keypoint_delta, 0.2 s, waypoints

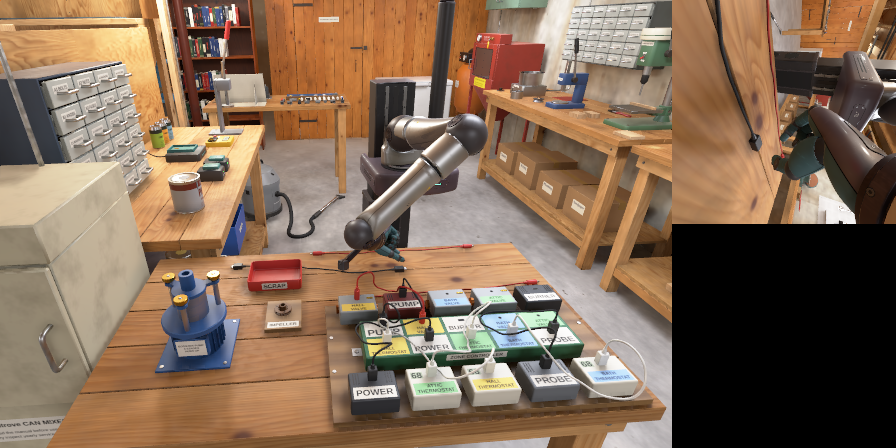R 176 613 1005, 75 64 14, -19 0 98, 14, tips 15 26 124, 15 67 125, 6 44 74, -10 40 66, -21 39 59. Base. Camera 670, -1 45 89, 100 1 0

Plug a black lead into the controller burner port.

R500518500501501495499501504t500500500i500501500m500500500r500501499l501500500 B500500500
